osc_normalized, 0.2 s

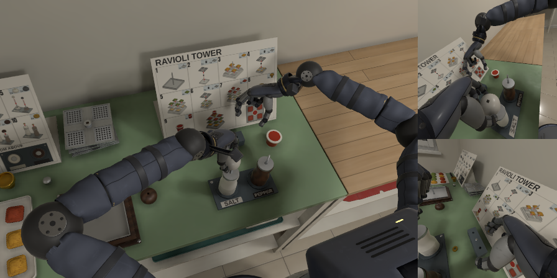R 601 -131 152, -30 35 -89, 76 64 -1, 64, tips 15 7 124, 24 86 125, 7 86 125, -10 40 66, -21 40 60. L 460 1 199, -24 -24 -94, -70 72 0, 30, tips 15 -15 124, 15 -76 125, 6 -45 63, -11 -42 56, -22 -42 51. Base. Camera 98 266 1015, 46 -24 -85, -35 -93 7

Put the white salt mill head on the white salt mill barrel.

[0.000, 0.000, 0.000, 0.000, 0.000, 0.000, -0.34, 0.000, 0.000, 0.000, 0.000, 0.000, 0.000, 0.000, 0.000, 0.000, 0.000, 0.000, 0.000, 0.000, 0.000, 0.000, -0.026, -0.023, -0.008, 0.001, 0.002, 0.013, 0.69, 0.000, 0.000, 0.000, 0.000, 0.000, 0.000, 0.000, 0.000, 0.000, 0.000, 0.000, 0.000, 0.000, 0.000, 0.000, 0.000, 0.000, 0.000]
